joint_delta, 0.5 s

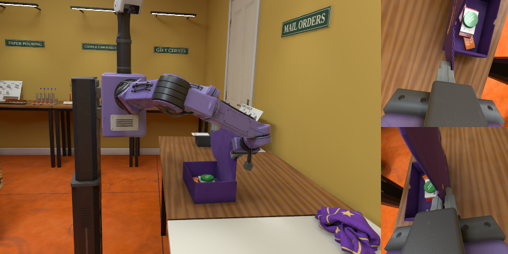R joints 129 74 29 97 1 -76 -78, 461 -294 986, -1 82 -57, 100 -2 -4, 8. L joints 94 34 84 102 -55 -73 -7, 477 -3 1000, -2 -44 -90, -100 3 1, 0. Torso joints 784. Base. Camera 3 -1314 1306, 25 95 -19, 97 -25 4

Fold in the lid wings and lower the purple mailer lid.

R492498503498500504498492 L514451488549453534594500 T502 B500500500
